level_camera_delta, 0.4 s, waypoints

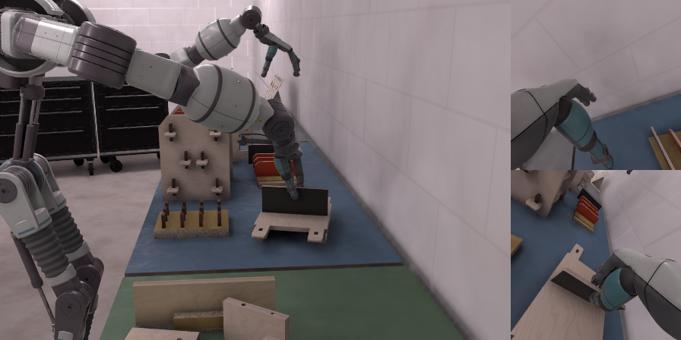R 105 446 1399, 20 98 -5, 30 -1 96, 4, tips 20 46 153, 33 69 154, 8 71 154. L 102 187 2206, 0 100 0, -96 0 -29, 119, tips 22 14 152, 33 -129 154, 9 -130 154. Base. Camera 565, 0 26 96, 100 1 0

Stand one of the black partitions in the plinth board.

R494502458499512501496t503520493i499491497m500491496 L500499499500500500500t500500500i499500500m499500500 B499500500
